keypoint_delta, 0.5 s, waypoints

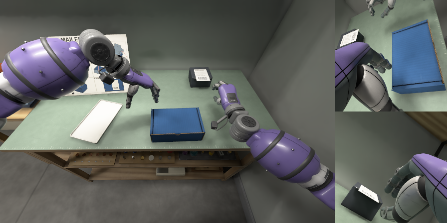R 217 395 441, -3 64 77, -3 -77 64, 25, tips 15 27 125, 23 67 126, 6 67 126, -10 40 66. L -93 346 337, -12 99 -6, -89 -14 -43, 92, tips 15 6 125, 21 -101 126, 4 -101 125, -13 -102 122. Base. Head 0 50. Camera 518, 0 77 64, 100 0 0

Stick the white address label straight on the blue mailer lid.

R484535596504498503506505498t500500500r500500500 L499501501529504514473495486t501478499i500517500m500516500r500518500 B500500500
